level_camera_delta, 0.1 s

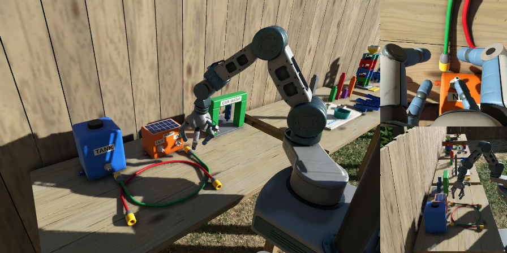R 28 538 919, -13 98 16, -99 -14 8, 67, tips 0 -42 158, 44 0 157, 0 44 157, -44 0 157. Base. Camera 630, 0 45 89, 100 -1 0

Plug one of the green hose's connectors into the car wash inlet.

R496521503498498498491t500504500i495500500m500495500r505500500 B500500500
